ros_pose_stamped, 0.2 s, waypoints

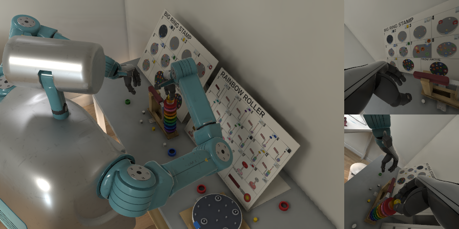R 520 44 1012, 0 0 -100, 57 82 0, 11, tips 15 34 124, 24 61 125, 6 60 125. L 521 233 931, 15 -27 -95, -87 -49 0, 32, tips 15 -23 124, 24 -71 125, 6 -70 125. Base. Camera -254 -628 1975, 53 45 -72, 66 -75 1
right_pose: {position: {x: 0.5196, y: 0.0442, z: 1.0119}, orientation: {x: 0.300, y: 0.954, z: 0.001, w: 0.000}}
right_gripper: {position: 0.0113}
right_thumb: {thumb_x: 0.0152, thumb_y: 0.0339, thumb_z: 0.1244}
right_index: {index_x: 0.0239, index_y: 0.0609, index_z: 0.1252}
right_middle: {middle_x: 0.0058, middle_y: 0.0596, middle_z: 0.1246}
left_pose: {position: {x: 0.5213, y: 0.2328, z: 0.9312}, orientation: {x: 0.853, y: -0.497, z: 0.134, w: 0.081}}
left_gripper: {position: 0.0323}
left_thumb: {thumb_x: 0.0154, thumb_y: -0.0232, thumb_z: 0.1243}
left_index: {index_x: 0.0235, index_y: -0.0708, index_z: 0.1250}
left_middle: {middle_x: 0.0063, middle_y: -0.0702, middle_z: 0.1250}
base: {forward: 0.0000, left: 0.0000, turn_left: 0.000}

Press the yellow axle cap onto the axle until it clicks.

right_pose: {position: {x: 0.5188, y: 0.0421, z: 1.0299}, orientation: {x: 0.300, y: 0.954, z: 0.001, w: 0.000}}
right_gripper: {position: 0.0190}
right_thumb: {thumb_x: 0.0152, thumb_y: 0.0279, thumb_z: 0.1244}
right_index: {index_x: 0.0238, index_y: 0.0659, index_z: 0.1252}
right_middle: {middle_x: 0.0058, middle_y: 0.0656, middle_z: 0.1246}
left_pose: {position: {x: 0.5209, y: 0.2326, z: 0.9312}, orientation: {x: 0.854, y: -0.497, z: 0.134, w: 0.080}}
left_thumb: {thumb_x: 0.0153, thumb_y: -0.0233, thumb_z: 0.1243}
left_index: {index_x: 0.0240, index_y: -0.0707, index_z: 0.1250}
left_middle: {middle_x: 0.0058, middle_y: -0.0701, middle_z: 0.1249}
base: {forward: 0.0001, left: 0.0001, turn_left: 0.000}
